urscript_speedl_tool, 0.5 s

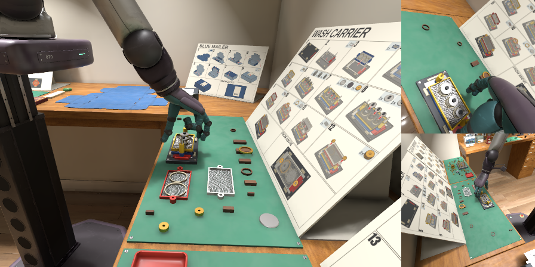R -38 242 545, -9 100 -4, 90 9 43, 89, tips 15 -6 124, 23 96 126, 6 100 125, -10 40 66, -22 39 60. Base. Camera 1186, 1 39 92, 100 -3 0

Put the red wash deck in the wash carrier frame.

speedl(in_tool([-0.070, -0.037, -0.006, -0.07, 0.00, 0.30]), a=5)
rq_move(101)
set_thumb([0.000, 0.008, 0.001])
set_index([0.000, -0.024, 0.001])
set_middle([0.000, -0.027, 0.000])
set_ring([0.000, 0.000, 0.000])
set_little([0.000, 0.000, 0.000])
set_base([0.000, 0.000, 0.000])
